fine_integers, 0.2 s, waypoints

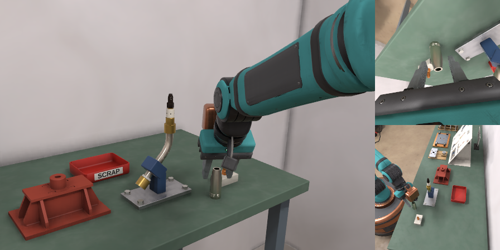R 541 -186 867, 44 -18 -88, 40 91 2, 46. Camera -84 340 1222, 78 -55 -29, -56 -82 3
54139,-18574,86709,5532,25902,-1106,4577

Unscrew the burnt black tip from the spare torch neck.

53992,-17715,90330,8836,25446,-246,4577
